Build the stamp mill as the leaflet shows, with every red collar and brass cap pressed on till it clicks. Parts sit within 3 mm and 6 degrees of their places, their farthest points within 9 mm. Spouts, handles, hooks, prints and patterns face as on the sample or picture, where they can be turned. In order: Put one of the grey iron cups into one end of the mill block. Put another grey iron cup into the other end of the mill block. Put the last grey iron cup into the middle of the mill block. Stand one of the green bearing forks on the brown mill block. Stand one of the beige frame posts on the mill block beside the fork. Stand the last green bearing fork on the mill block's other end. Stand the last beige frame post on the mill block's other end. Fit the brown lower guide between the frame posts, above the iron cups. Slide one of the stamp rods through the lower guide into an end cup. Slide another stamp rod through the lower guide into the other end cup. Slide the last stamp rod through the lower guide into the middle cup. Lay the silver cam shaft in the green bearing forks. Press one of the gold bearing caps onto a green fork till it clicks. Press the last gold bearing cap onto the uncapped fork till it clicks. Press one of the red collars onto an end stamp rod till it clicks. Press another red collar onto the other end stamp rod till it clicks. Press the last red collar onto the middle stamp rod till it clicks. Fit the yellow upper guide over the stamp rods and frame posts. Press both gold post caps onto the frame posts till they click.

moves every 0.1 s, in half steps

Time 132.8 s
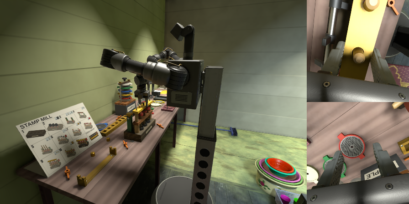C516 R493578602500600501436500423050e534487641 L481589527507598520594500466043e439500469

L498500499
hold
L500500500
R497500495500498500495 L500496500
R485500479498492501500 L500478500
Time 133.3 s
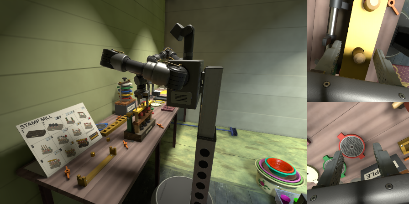C516 R492578602500600500437500423046e534487641 L480589527507598520594500466055e439500469

R472500457495482503500 L497456495
R455502434492472506500 L483442479498500501500e505446466
R445504417492466506500 L463438459496500501500e503440441
R439508409492464508500 L447452443496500501500e494460420
R440514407492464508500 L436472429496500501490e489482408
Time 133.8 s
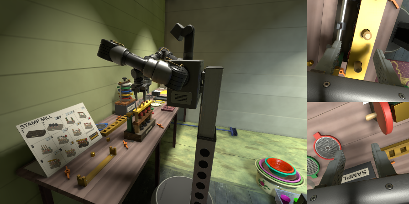C516 R481579585496600494458493410045e520488633 L474576520506598517594500466055e439489458

R439518409491464510500 L429494423496500501500e489498408
R441522412491462510500 L427508423495500503500
R441522412491462512500 L429520425495500503500
R442522414491464512500e443522448 L432526428496500501500
R442524412493464513500 L434534429494500500500
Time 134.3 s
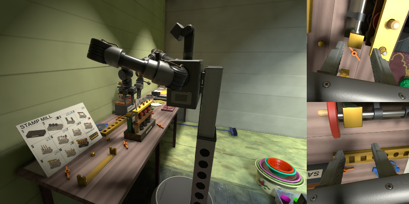C516 R465585562491598484490483402045e504493620 L456578501505599514594500466045e436492434

R441526412492462514500 L435540427495500503500
R442530414494464515500 L436546429495500503500
R443536419494464515500 L435548431495500503500
R445540419494464515500 L437550434495500503500e503530449
R445542419493464517500 L439552434495500503500e505528458
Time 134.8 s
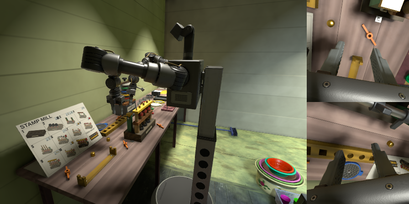C516 R450593540486596475525479406045e490502605 L439590482504599510594500466045e436501418

R447544420495466517500 L438552436495500503500
R446546422495466517500e465540435 L441552435495500503500
R444546421495466519500 L441554435495500503500
R446546422497466520500 L441556435495500503500
R446550422497466520500 L440558437495500503500
